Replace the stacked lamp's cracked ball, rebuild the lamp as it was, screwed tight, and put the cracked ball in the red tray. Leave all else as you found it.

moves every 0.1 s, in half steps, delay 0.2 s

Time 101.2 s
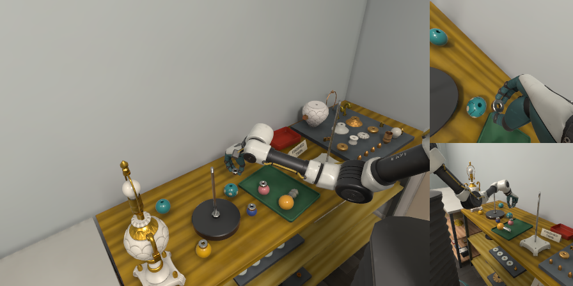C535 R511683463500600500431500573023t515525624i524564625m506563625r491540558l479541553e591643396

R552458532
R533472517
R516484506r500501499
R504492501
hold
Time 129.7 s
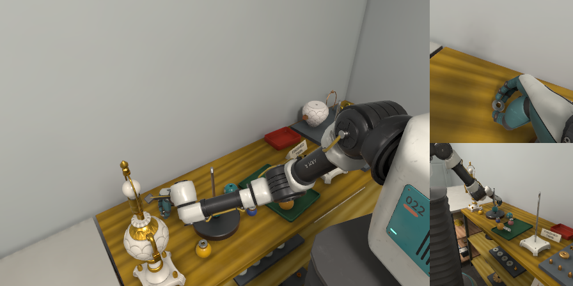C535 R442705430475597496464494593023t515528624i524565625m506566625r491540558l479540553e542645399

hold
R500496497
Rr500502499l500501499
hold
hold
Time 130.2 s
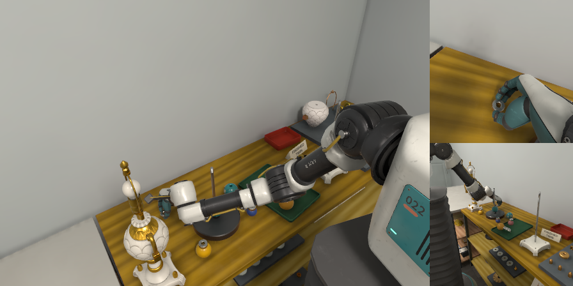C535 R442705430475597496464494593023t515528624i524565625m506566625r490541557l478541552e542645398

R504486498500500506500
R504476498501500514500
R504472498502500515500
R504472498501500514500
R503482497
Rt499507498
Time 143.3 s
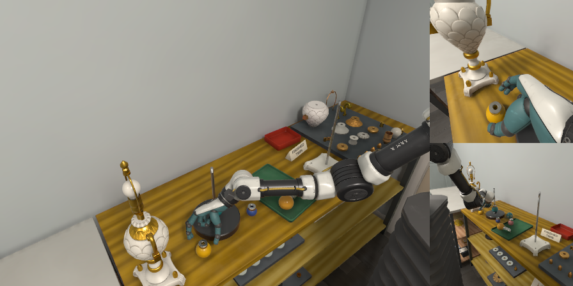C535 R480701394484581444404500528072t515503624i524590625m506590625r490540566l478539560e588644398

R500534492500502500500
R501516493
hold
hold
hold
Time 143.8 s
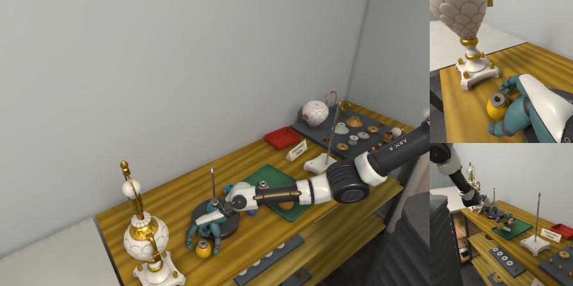C535 R479708393483581444404500529072t515503624i524590625m506590625r490540566l479539559e584642395

R505504494497498500500
R507506493496496499500
hold
Rl501501501
hold
hold
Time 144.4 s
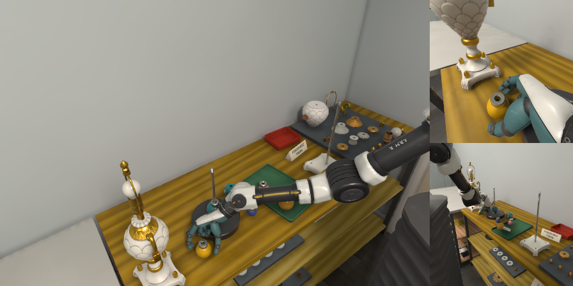C535 R479708393484581444404499527072t515503624i524590625m506590625r490540566l479539559e583642395

Rt500507500i500492500m500494500
Rt500513500i500486500m500488500l499500500
Rt500513500i500486500m500488500
Rt500512500i500488500m500488500
Rt500498500i500495500m500495500
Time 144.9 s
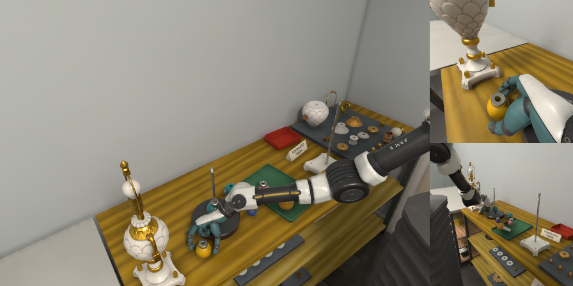C535 R479708393484581444404499527060t515509624i524583625m506584625r490540566l480539559e583642395

Ri500501500m500495500
Rt501508499i499497500m500497499r500500499
Rt502520497i499492499m500493498r500500497l500500498
R505504491t502528495i499487498m500490497
R505492491t501525495m500488496r500500497l501500497
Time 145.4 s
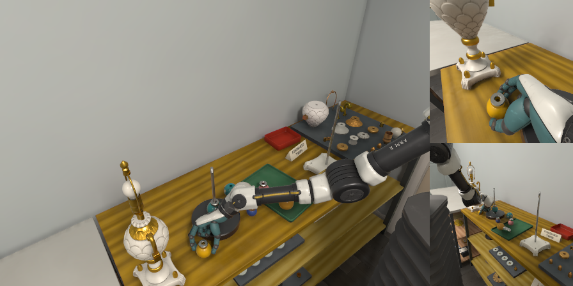C535 R479708393484581444404499527047t515513624i524576625m506574625r490540566l479539559e583642395

R507476493t501526495i498484497m500486496r500500497
R510448495r500500497l501501498
R516424501t503526494i498485497r500500497l500500498
R531412504r500500497l500500498
R547408508
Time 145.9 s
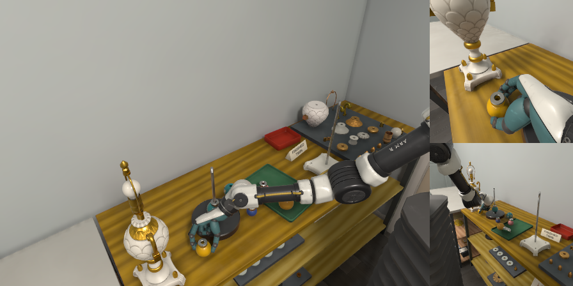C535 R480704392485581443404501527043t514516624i524574625m506573625r490540561l479539556e587644396

R554406512r500501497l500501498
R553404516
R546402524
R539402531r499501499l500501499
R531400537
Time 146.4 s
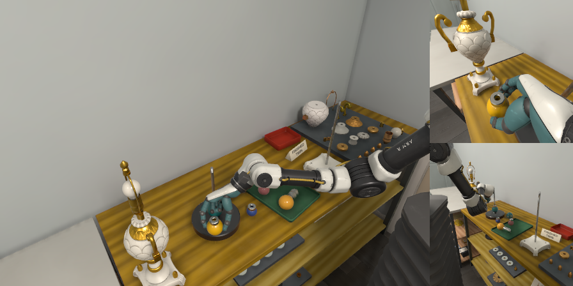C535 R491679395484581443404500527043t515516624i524574625m506573625r491541557l479540553e603649407

R523400543
R519402547r500501499l500501499
R516402550500500500500
R508414551
R494428551
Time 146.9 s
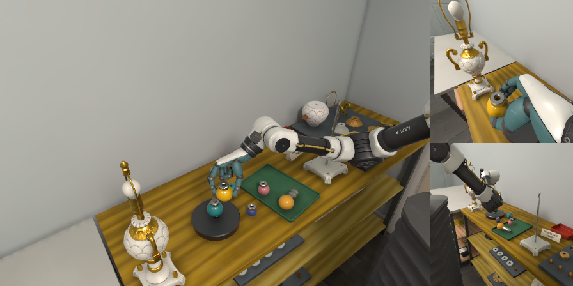C535 R499653407484580443404500527043t515516624i524574625m506573625r490542556l478542551e609638430

R474444555
R457466555
R457492547
R466512531
R479522516
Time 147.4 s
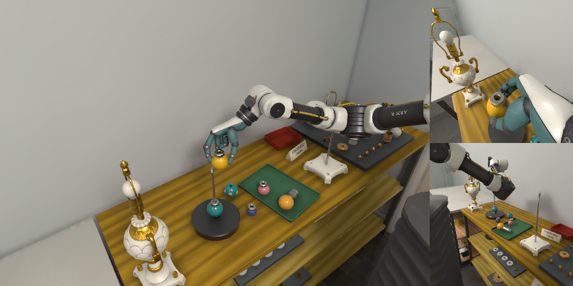C535 R493636423484580443404500527043t515516624i524574625m506573625r490542556l478542551e601624440

R492522506
R500512500
hold
hold
R501504499
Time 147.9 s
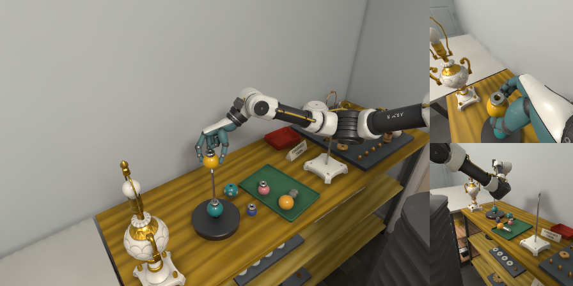C535 R489642427484580443404501527043t515516624i524574625m506573625r490542556l478542551e598625437

R503512500
R503518500
R501518499
R503520497
R503518497
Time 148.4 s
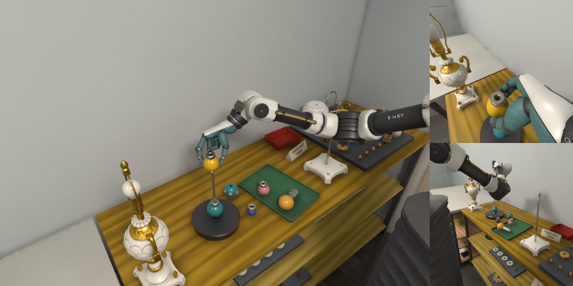C535 R489645427484580443404500527043t515516624i524574625m506573625r490542556l478542551e599626437

R503518497
R503518497
R503520497
R501520499
R501518499
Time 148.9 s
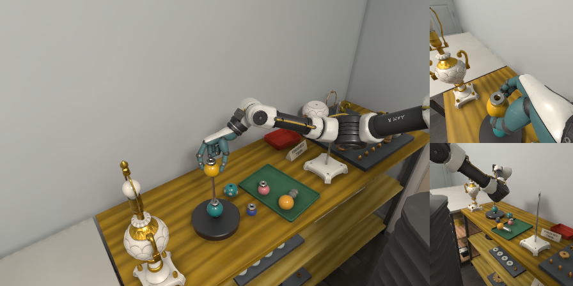C535 R489651427484580443404501527043t515516624i524574625m506573625r490542556l478542551e599629435

R504518498
R503518497
R503520497
R503524497
R503532497
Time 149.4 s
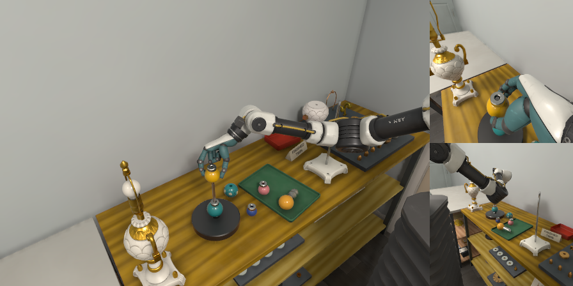C535 R489657427484580443404501527043t515516624i524574625m506573625r490542556l478542551e600631433

R503546497
R503560497
R503566497
R504564496
R504552496
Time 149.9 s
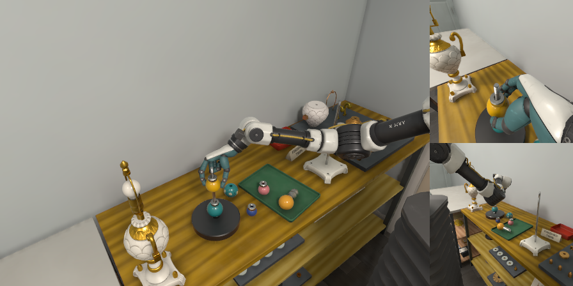C535 R489671427484580443404501527043t515516624i524574625m506573625r490542556l478542551e599635428

R504540496
R504526496
R503514497
R504510496
R504510496
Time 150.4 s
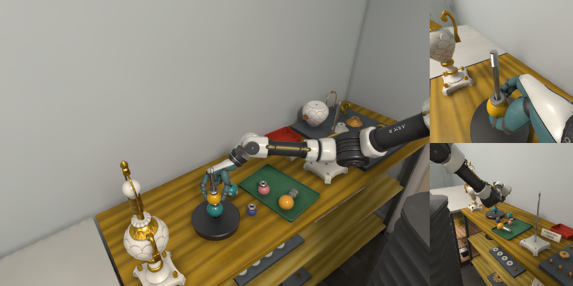C535 R489683427484580443404500527043t515516624i524574625m506573625r490542556l478542551e598637424

hold
hold
R504510496500496497500t500513498i499493499m499494499
R503510494500492497500t499500500i500500501m500500501
R501510496500492497500t500498500i500502500m500502500
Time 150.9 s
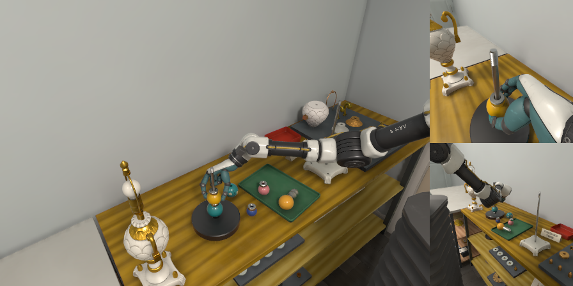C535 R489683427483580443404499527043t516516624i524575625m507573625r490542556l478542551e598637424

R503506497500492497500t500496500i500504500m500504500
R503486506t500490500i500510499m500512499r500499502l500499501
R508468515500500500500t500490500i499512500m500513500r500497503l501498505
R515452528500506500500i499508500r500499506l500499503
R524444542501508499500t500497500r500499504l501498506
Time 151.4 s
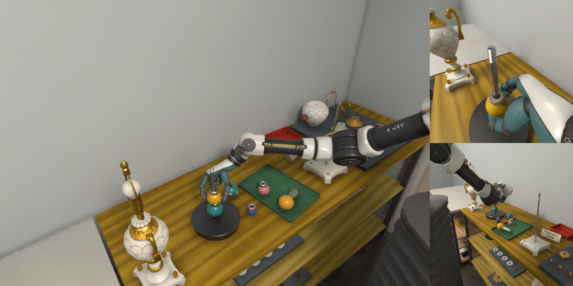C535 R489683428488580442402500521057t515510624i525583626m506581625r490542557l478542551e595636425

R536454550r500500503
R547474549r500500502
R561500546499496501500t500501500r500500502l500500502
R574518547499494501500r500500502
R578528545500492500500r500500502
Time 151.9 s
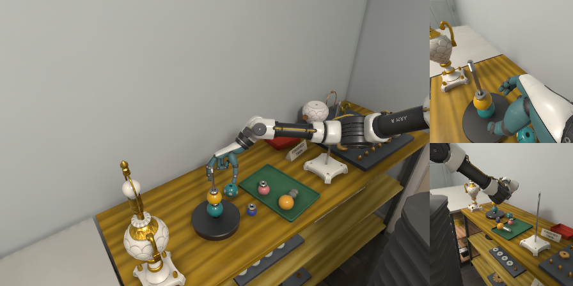C535 R498674440486581442403501525068t515505624i524588626m506588625r490540563l479539558e604630437

R578532545500490500500r500500502
R578532545500492500500r500500502
R578532545499492499500
R580534546499490499500
R577534541500490500500
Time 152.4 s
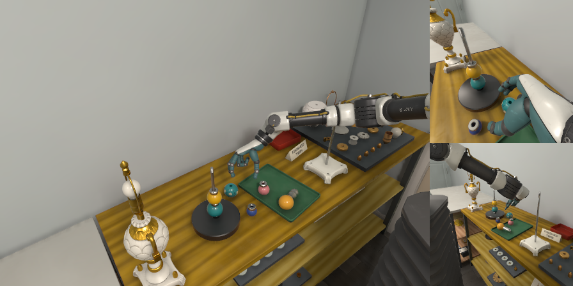C535 R519683453490580441402501518068t515505624i524588626m506588625r490540566l479539559e618619449

R562534530500492500500
R547536519
R526532505500496500500
R511528494
R502514491
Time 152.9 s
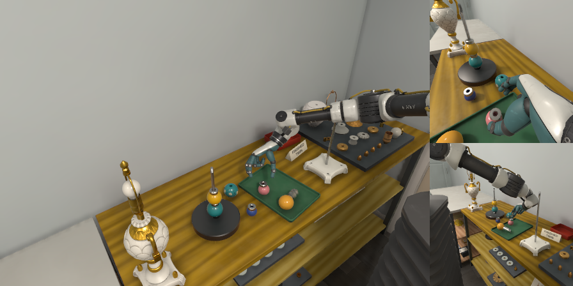C535 R536694463494580440401501511068t515505624i524588626m506588625r490540566l479539559e621616451

hold
R500496497
hold
R501496499501502499500t500505500i500495500m500495500
R503498497507508495500i500491500
R504500493515512492500t500505500i500496500m500495500
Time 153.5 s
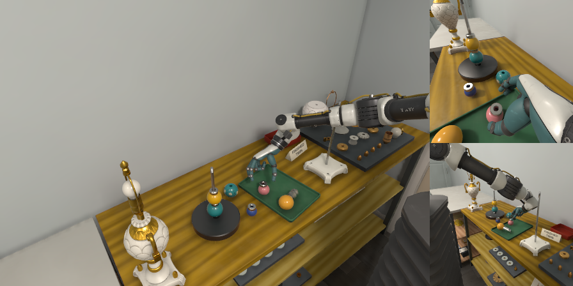C535 R537697462495580440401501510067t515506624i524588626m506588625r490540566l479539559e620619449

R504502490519516491500t500505500i500496500m500495500
R504502490521518492500t500501500i500499500m500499500
R502504489521518492500t500507500i500495500m500497500r500500499
R501502487521516492500t499500500i500500499m500499500r499500500
R501502487520516494500t500510499i500495499m500494499r500500499l500500499
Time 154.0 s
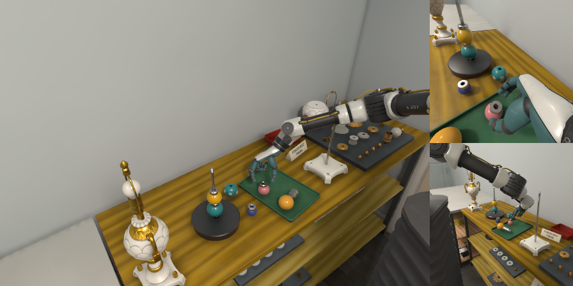C535 R538698462494588452403505522054t516512624i524581626m506581625r490540566l479539559e629615453

R500502489520516494500t500499500i500501500m500499500r500500501l500500501
R500502489518516492500t500499500
R501502490521518492500
R501504490525520491500m500501500
R501506487529524489500
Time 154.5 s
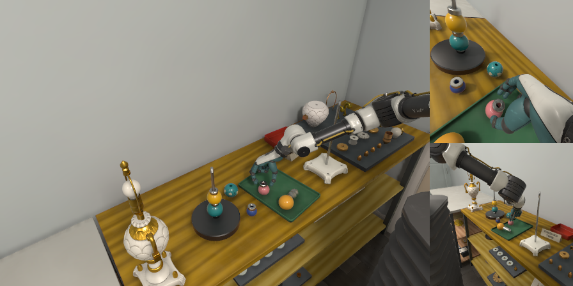C535 R538700460495596472408506539048t515515624i524579625m506579625r490540566l478539560e637621449

R498506487529524489500
R498504490525520491500
R498502493518514492500
hold
R501498499503502500500
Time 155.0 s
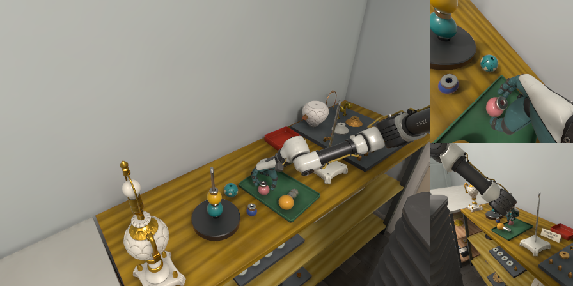C535 R538702458500600494417503556050t515514624i524579625m506579625r490540567l478539560e637633439

hold
hold
Rt500511500i500489500m500489500
Rt500512500i500488500m500488500
Rt500512500i500488500m500488500
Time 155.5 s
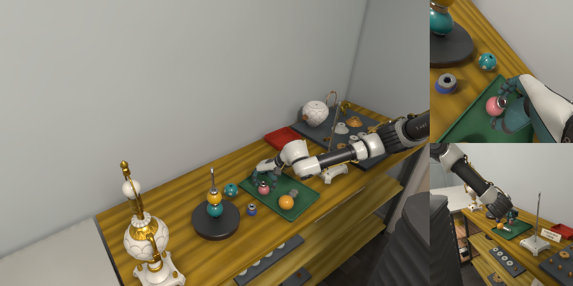C535 R538703458501600498419502559050t515514624i524579625m506579625r490540567l478539560e637636437

Rt500510500i500492500m500495500
Rt500508500i500494500m500503500
Rt500500499i500499499m500498499
Rt501503498i499497498m500495498r500500499l501500499
Rt501508497i499494498m500493498r500500497l501500497
